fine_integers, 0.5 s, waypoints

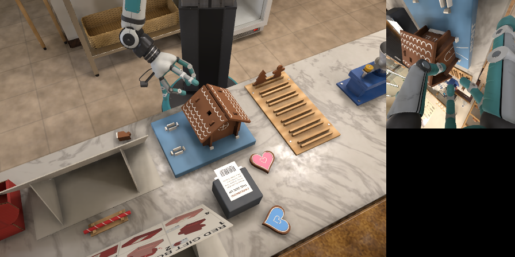R 559 -96 141, 32 71 -63, -88 47 7, 42, tips 0 -29 147, 112 -36 130, 17 23 146, -17 23 147, -108 -35 134. Base. Camera 1266 -59 927, -55 -1 -83, 0 100 -2
55942,-9569,14088,-11706,20262,6449,4203,0,-2919,14694,11168,-3642,13027,1707,2340,14644,-1719,2322,14653,-10783,-3513,13374,0,0,0

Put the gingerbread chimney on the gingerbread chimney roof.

57879,-15833,12193,-19750,15160,1696,4241,0,-2933,14694,11317,-3685,12950,1691,2277,14653,-1708,2301,14661,-11085,-3629,13083,0,-1,0
